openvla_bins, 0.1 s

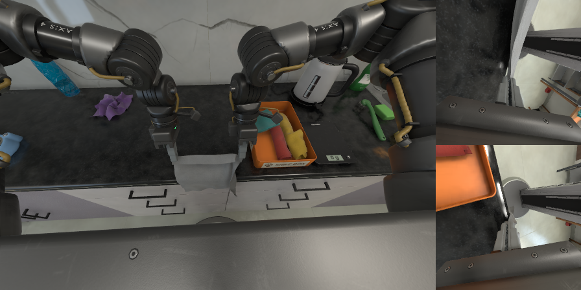R 79 28 479, 2 82 58, 5 58 -82, 2. L -142 38 472, 2 82 57, 5 57 -82, 3. Base. Head -3 56. Camera 523, 0 -56 -83

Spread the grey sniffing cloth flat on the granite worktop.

128 125 133 128 128 128 13 127 124 134 128 128 128 13 128 128 128 128 128
